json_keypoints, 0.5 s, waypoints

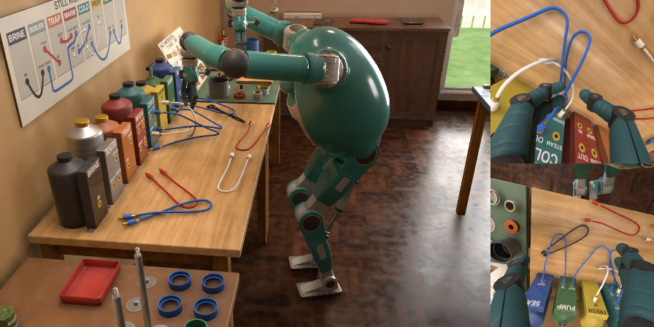R 327 -176 300, 0 0 -100, 0 100 0, 126, tips 0 -75 146, 12 74 147, -12 74 147. L 544 50 168, 6 3 -100, -33 94 1, 21, tips 0 20 146, 12 -19 146, -12 -18 147. Base. Camera 525 1862 821, -9 -89 -45, -99 11 -2
{"right": {"points": [327.0, -176.6, 420.3, 327.4, -249.4, 300.1, 327.3, -103.3, 300.4], "thumb": [0.0, -74.9, 145.6], "index": [11.5, 73.6, 146.7], "middle": [-11.5, 73.6, 146.7]}, "left": {"points": [537.0, 46.9, 287.6, 536.9, 69.6, 168.0, 550.5, 30.8, 167.7], "thumb": [0.0, 19.7, 145.8], "index": [11.5, -18.6, 146.3], "middle": [-11.5, -18.4, 146.7]}, "base": [0.0, 0.0, 0.000]}

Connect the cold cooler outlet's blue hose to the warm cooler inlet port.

{"right": {"points": [327.0, -176.3, 420.5, 327.3, -249.4, 300.5, 327.2, -103.3, 300.5]}, "left": {"points": [472.9, 58.9, 214.7, 454.9, 74.3, 95.2, 487.7, 48.4, 94.2], "thumb": [0.0, 20.1, 145.9], "index": [11.5, -19.1, 146.4], "middle": [-11.5, -18.7, 146.8]}, "base": [-0.1, 0.1, 0.000]}
